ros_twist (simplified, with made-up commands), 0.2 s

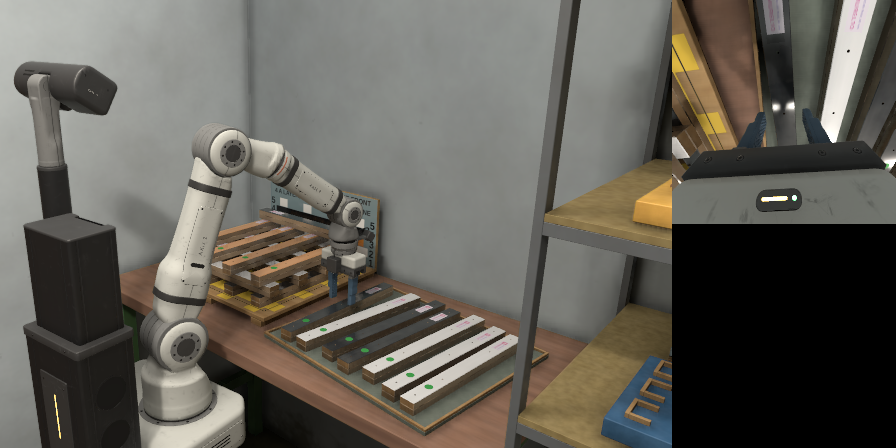R 486 -135 60, 0 0 -100, -14 -99 0, 52. Base. Camera -692 -918 694, 79 54 -30, 57 -82 2

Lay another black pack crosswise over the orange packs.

twist: {linear: {x: 0.000, y: 0.000, z: -0.047}, angular: {x: 0.00, y: 0.00, z: 0.00}}
gripper: {position: 0.052}
cmd_vel: {linear: {x: 0.000, y: 0.000}, angular: {z: 0.00}}
